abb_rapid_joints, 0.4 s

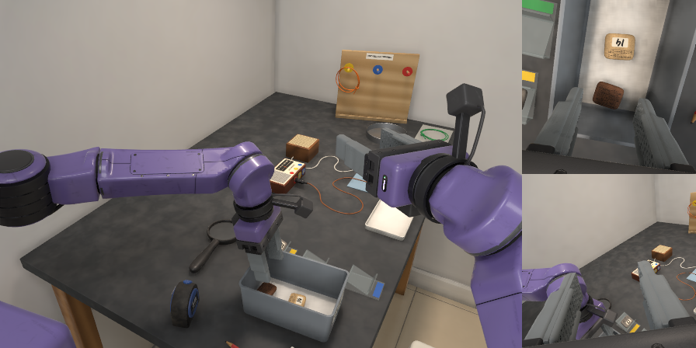R joints 144 108 62 124 110 48 -39, 486 -325 402, 76 64 -13, 64 -77 -3, 56. L joints 89 -16 84 43 71 89 -62, 543 -175 92, 4 -19 -98, -100 8 -6, 51. Torso joints 717. Camera -11 -361 655, 80 29 -53, 34 -94 0
T_ROB_R: MoveAbsJ [144.1,108.5,61.9,124.0,109.7,47.9,-38.5], vmax, fine, tool0;
T_ROB_R: g_MoveTo 56.0;
T_ROB_L: MoveAbsJ [88.7,-16.4,83.7,43.1,71.2,88.7,-62.2], vmax, fine, tool0;
T_ROB_L: g_MoveTo 50.9;
Set_torso [717.4];

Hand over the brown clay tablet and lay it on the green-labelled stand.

T_ROB_R: MoveAbsJ [144.2,108.5,61.9,124.0,109.7,48.0,-38.6], vmax, fine, tool0;
T_ROB_L: MoveAbsJ [82.3,-18.8,81.2,38.4,69.7,83.1,-62.3], vmax, fine, tool0;
